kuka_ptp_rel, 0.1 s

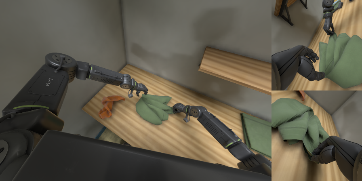R joints 13 47 -40 88 65 -37 -30, 455 -251 43, 0 0 -100, 72 70 -1, 0, tips 13 32 106, 19 42 106, 4 46 105, -11 39 102, -24 40 92. L joints 84 32 -121 96 67 -17 16, 492 30 168, 2 -5 -100, -44 90 -6, 40, tips 12 -13 104, 17 -66 105, 3 -65 105, -11 -66 102, -23 -68 92. Torso joints 886. Base. Head 10 55. Camera 125 11 745, 56 10 -82, 18 -98 0

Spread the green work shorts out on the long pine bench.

R: PTP_REL {A1 -0.12, A2 0.48, A3 0.27, A4 -0.25, A5 0.75, A6 0.19, A7 -0.41}
L: PTP_REL {A1 -3.56, A2 -0.13, A3 4.02, A4 2.25, A5 -7.35, A6 -5.77, A7 7.58}
L: GRIP(40.1)
